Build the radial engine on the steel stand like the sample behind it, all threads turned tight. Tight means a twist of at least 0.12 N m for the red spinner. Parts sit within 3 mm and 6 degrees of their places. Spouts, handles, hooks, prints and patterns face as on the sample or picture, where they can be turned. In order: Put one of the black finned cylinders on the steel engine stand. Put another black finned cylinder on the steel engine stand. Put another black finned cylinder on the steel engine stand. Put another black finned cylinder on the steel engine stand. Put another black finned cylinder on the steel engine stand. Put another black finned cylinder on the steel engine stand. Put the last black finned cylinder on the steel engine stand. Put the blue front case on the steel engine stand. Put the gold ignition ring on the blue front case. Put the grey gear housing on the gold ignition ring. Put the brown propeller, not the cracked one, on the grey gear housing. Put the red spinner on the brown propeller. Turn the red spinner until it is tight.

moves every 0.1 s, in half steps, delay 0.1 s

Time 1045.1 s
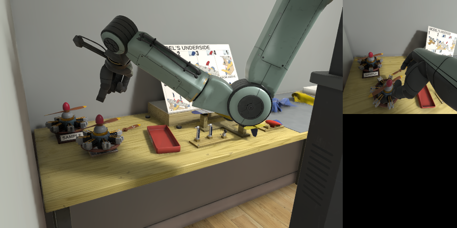C518 R448552449464592515509488599024t522526629i522586631m507552589r487548579e545541402

R525490490508484502500
R520498492504490502500
R513502496502496501500
R507502499
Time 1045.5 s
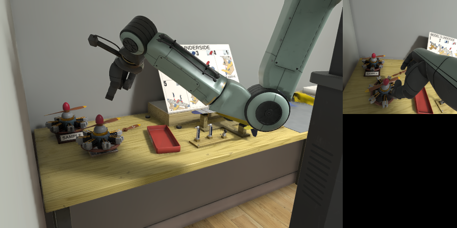C518 R453550447461591515498483598024t522526629i522586631m507552589r487548579e555544401

hold
hold
hold
hold
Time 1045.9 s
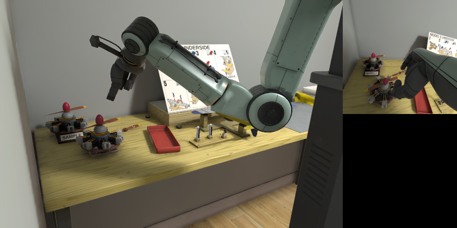C518 R454550447461591516498482598024t522526629i522586631m507552589r487548579e557544401

hold
hold
hold
hold
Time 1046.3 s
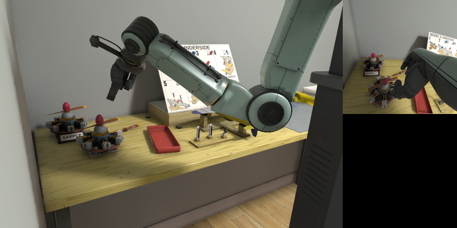C518 R454550447461591516498482598024t522526629i522586631m507552589r487548579e556544401

done
